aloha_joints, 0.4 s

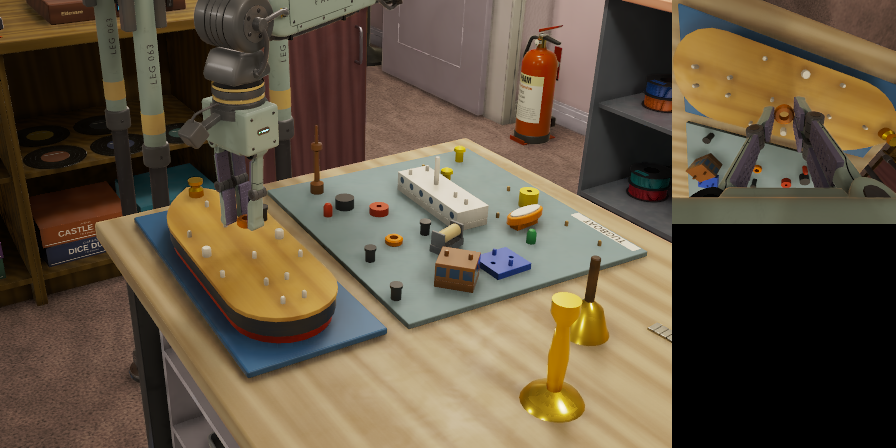R joints -20 106 92 90 74 88 6, 718 -243 111, 0 1 -100, -97 -24 0, 24. Torso joints 584. Base. Camera 1593 -656 587, -75 47 -46, 53 85 0
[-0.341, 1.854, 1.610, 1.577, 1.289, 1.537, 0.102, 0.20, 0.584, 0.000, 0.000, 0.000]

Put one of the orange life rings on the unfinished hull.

[-0.235, 1.830, 1.634, 1.559, 1.310, 1.510, 0.062, 0.13, 0.584, 0.000, 0.000, 0.000]
